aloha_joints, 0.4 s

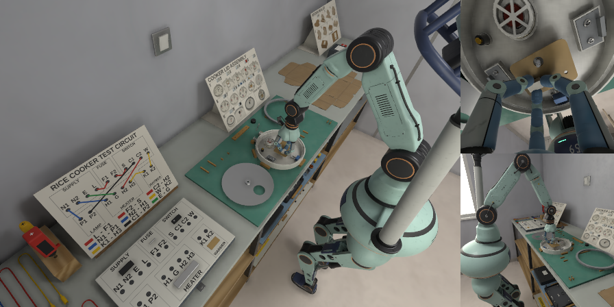R joints 4 28 121 3 23 141, 396 -29 58, 0 1 -100, -85 -53 -1, 13, tips 0 -15 146, 12 7 146, -13 7 146. Torso joints 283. Base. Camera 98 824 967, 39 -55 -74, -79 -62 4
[0.076, 0.491, 2.113, 0.055, 0.409, 2.457, 0.09, 0.000, -0.015, 0.146, 0.012, 0.007, 0.146, -0.013, 0.007, 0.146, 0.283, 0.000, 0.000, 0.000]

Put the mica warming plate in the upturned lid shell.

[0.079, 0.502, 2.108, 0.066, 0.409, 2.445, 0.00, 0.000, -0.008, 0.143, 0.008, 0.004, 0.144, -0.007, 0.000, 0.142, 0.283, 0.000, 0.000, 0.000]
